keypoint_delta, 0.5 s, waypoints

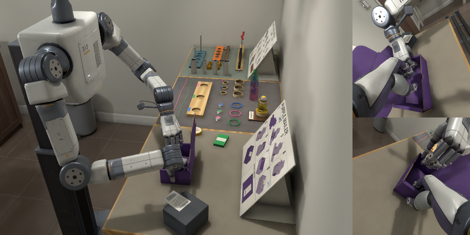R -43 915 1006, 1 100 0, 10 0 99, 4, tips 15 41 123, 21 60 126, 4 60 124, -12 61 120, -27 59 109. L -61 844 1119, 2 100 -1, -24 2 97, 18, tips 15 -30 124, 21 -63 125, 4 -63 125, -12 -63 122, -28 -66 109. Base. Camera 1765, -2 53 85, 100 3 0

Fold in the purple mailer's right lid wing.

R500502500499501504498501495t499513494i500493497m500493497r500500500l500499500 L520522507506500500482502507t500500501i500501500m500500500r500500500l500500500 B500500500
